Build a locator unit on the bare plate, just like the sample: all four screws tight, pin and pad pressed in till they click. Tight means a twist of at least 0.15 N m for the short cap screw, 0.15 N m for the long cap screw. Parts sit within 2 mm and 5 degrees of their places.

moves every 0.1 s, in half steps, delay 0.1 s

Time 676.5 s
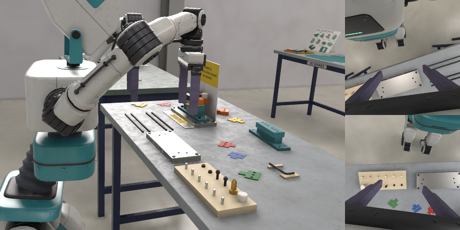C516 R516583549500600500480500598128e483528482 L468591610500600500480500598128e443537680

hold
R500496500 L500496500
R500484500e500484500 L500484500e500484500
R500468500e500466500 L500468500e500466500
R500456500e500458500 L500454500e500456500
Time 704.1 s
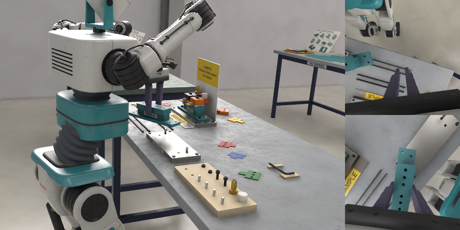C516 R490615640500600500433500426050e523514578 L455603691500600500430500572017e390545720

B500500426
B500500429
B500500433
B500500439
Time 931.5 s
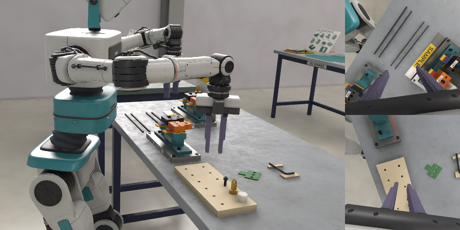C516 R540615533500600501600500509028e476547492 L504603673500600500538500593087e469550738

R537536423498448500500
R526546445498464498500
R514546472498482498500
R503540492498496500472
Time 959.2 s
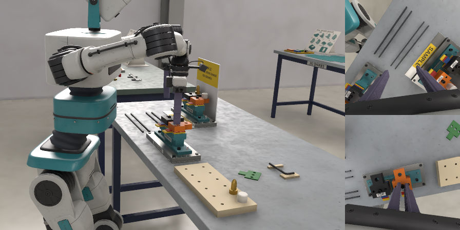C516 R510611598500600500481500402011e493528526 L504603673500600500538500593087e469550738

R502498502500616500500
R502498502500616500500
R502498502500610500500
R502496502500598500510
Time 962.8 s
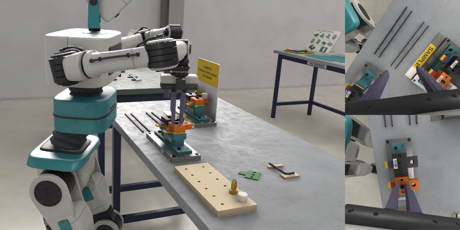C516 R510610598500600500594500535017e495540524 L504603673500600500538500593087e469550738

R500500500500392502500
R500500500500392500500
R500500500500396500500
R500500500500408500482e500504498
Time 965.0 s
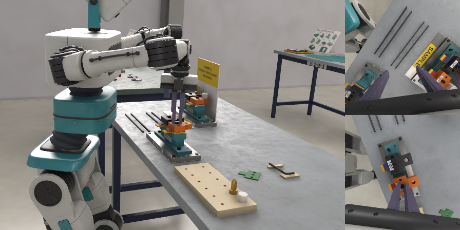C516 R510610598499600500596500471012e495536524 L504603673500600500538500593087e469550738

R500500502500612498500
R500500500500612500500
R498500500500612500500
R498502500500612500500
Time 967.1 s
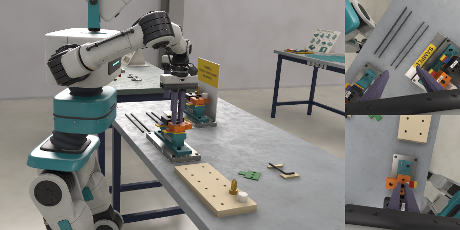C516 R510610598500600500407500462015e491523528 L504603673500600500538500593087e469550738

hold
hold
hold
hold
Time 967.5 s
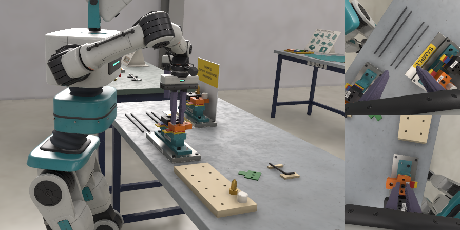C516 R510611598500600500408500462018e491523528 L504603673500600500538500593087e469550738

hold
R501496496500498500522
R506474487500488500500
R514454470500474500500
R527468439500448500500
R539494415500422500500
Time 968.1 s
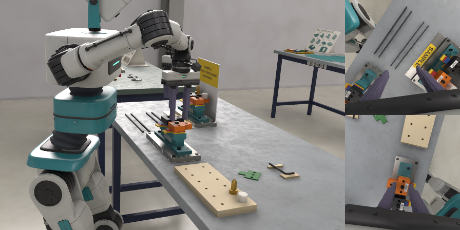C516 R512604593500600500415500448040e488523521 L504603673500600500538500593087e469550738

R541510411500412500500
R538512421500412500500
R533512428498412500500
R532512432498412498500
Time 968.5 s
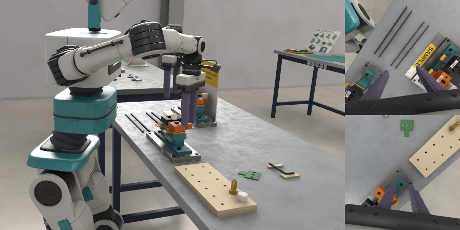C516 R521606574499600501465500406040e484531507 L504603673500600500538500593087e469550738

R532512434498410498500
R529512436498410500500e482516469
R529512438500412500500
R529510439500412500500
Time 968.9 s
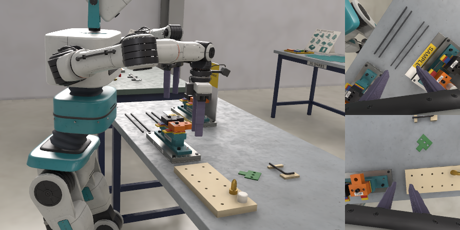C516 R527608559500600500532500405040e480536499 L504603673500600500538500593087e469550738

R529512438498410500500
R529512438498410500500
R529512438500412500500
R529512438500412500500
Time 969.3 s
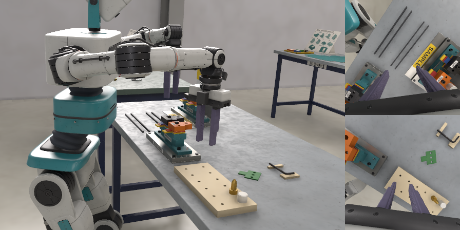C516 R534611545500600500585500447040e478541495 L504603673500600500538500593087e469550738

R529512436500410500500e492510489
R532512432500410500500e490510488
R535512428498412498500e493512491
R535516424498412498500e497516493
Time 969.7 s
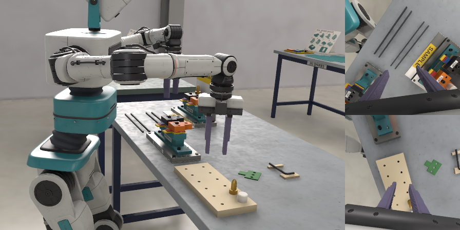C516 R541614530500600500599500513040e476544492 L504603673500600500538500593087e469550738

R538522417500410500500e500516498
R539530415500414500500
R529550436498436500500
R520566462498460498500
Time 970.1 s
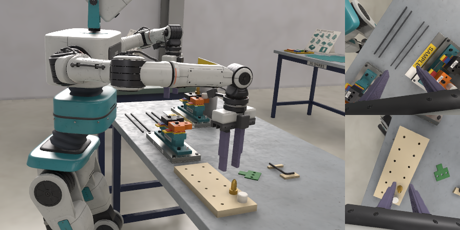C516 R549620512499600501572500570040e477549493 L504603673500600500538500593087e469550738

R510564483498480498500
R503550496498494498460
R500526500
R500508500
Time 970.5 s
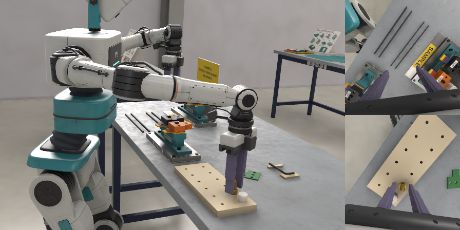C516 R550632509500600500562500579040e477554493 L504603673500600500538500593087e469550738

hold
hold
hold
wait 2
R500468502
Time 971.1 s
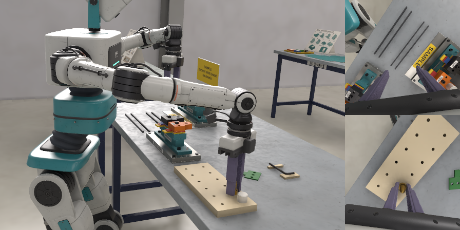C516 R550633509500600500562500579023e477554493 L504603673500600500538500593087e469550738

R497438510500498500500
R486432544500490500500
R472442581500482502500
R463456602500478502500
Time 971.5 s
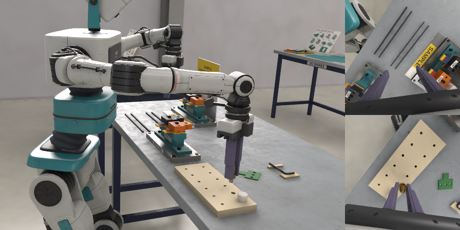C516 R547619518500600499556500583023e477548492 L504603673500600500538500593087e469550738

R460470609502474500500e508476511
R460474611502470500500
R457474613502468502500
R457476613500466502500
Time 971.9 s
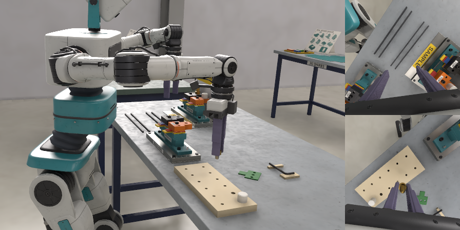C516 R538613543500600500536500593023e479544496 L504603673500600500538500593087e469550738

R460476611500464500500
R460476611502464500500
R459476613502462502500
R460476611500462502500e536480562
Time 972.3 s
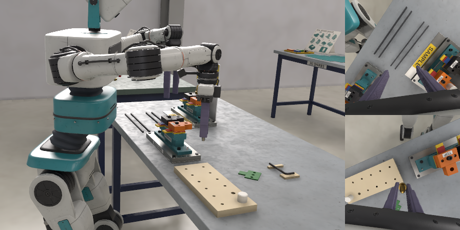C516 R529608568500600500508500600023e487541506 L504603673500600500538500593087e469550738

R460474611500464500500e533476567
R460474611502466500500e530478573
R460476611502468500500
R460476611502472500500
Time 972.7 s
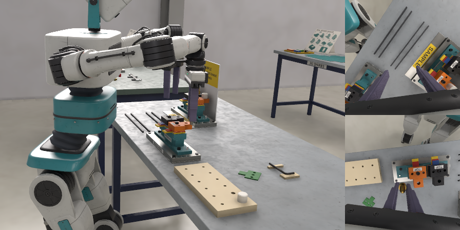C516 R520602593500600499481501598023e494536523 L504603673500600500538500593087e469550738

R460478607502474500500
R466488596502478500500
R472500581502484500500
R480516552500490500500
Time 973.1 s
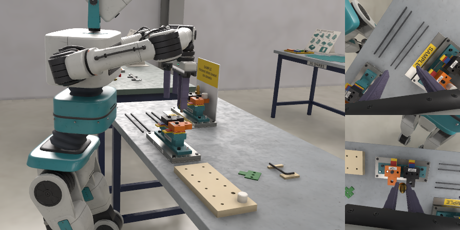C516 R513600615500600500465500594023e498534542 L504603673500600500538500593087e469550738

R490528527
R497522510502498500500
hold
R500500500
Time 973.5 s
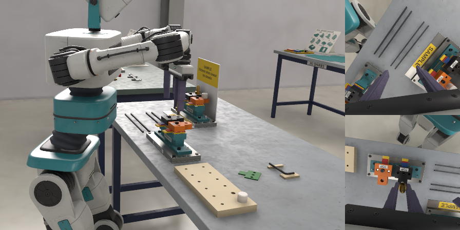C516 R511604619500600500463500593023e499536545 L504603673500600500538500593087e469550738

hold
R500500500
R500506500
R500512498
R500516500
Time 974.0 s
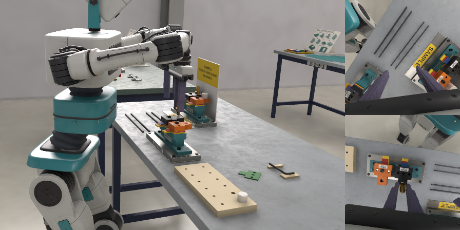C516 R511605619500600500463500593023e499537544 L504603673500600500538500593087e469550738

R502514500
hold
R500502500
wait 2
R500510500
